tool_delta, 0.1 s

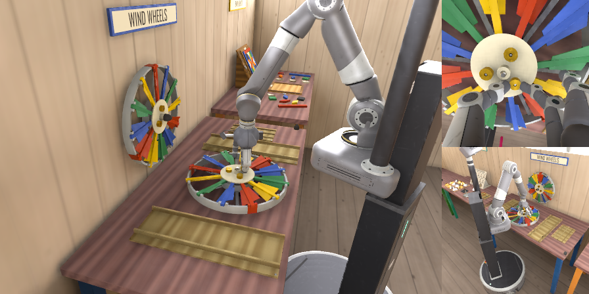R 110 638 1089, 0 100 2, -5 -2 100, 18, tips 0 -22 175, 30 95 176, 0 19 177, -30 96 176. Base. Camera 1520, 1 46 89, 100 -2 0

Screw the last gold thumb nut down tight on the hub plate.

R503501501499500501501t500498500i500500500m500502500r500500500 B500500500
